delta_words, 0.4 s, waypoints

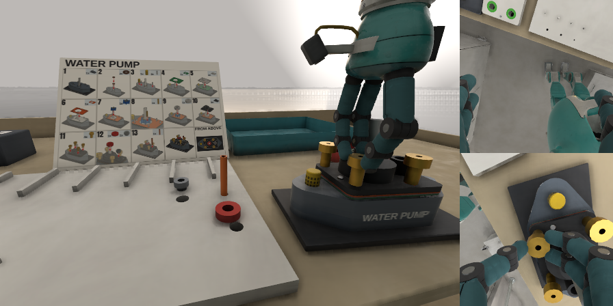R 162 75 226, 1 100 -1, 12 1 99, 17, tips 0 -17 145, 12 17 146, -12 16 147. L -355 -210 -18, 0 100 0, 88 0 48, 126, tips 0 75 145, 12 -74 147, -12 -74 147. Base. Head -29 18. Camera 188, 0 31 95, 100 0 0

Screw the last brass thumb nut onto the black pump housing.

R right 2 tipnear 1 ccw 40 open 5t500498500i500503500m500504500 L right 0 B500500500 E501499
